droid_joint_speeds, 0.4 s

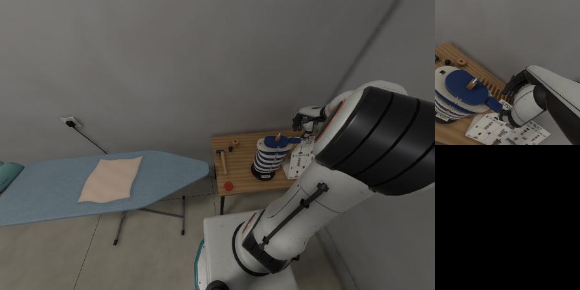R joints 48 5 113 27 40 -82, 501 -356 379, 0 -13 -99, 100 -7 1, 41, tips 22 35 176, 33 97 178, 9 98 177, -14 58 93, -30 55 84. Torso joints 578. Base. Camera 18 145 921, 64 -8 -76, -13 -99 0

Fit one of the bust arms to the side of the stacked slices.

[-0.03, 0.00, 0.00, -0.05, -0.03, 0.03, 0.70, 0.000, 0.000, 0.000, 0.000, 0.000, 0.000, 0.000, 0.000, 0.000, 0.000, 0.000, 0.000, 0.000, 0.000, 0.000, 0.000, 0.000, 0.000, 0.000]
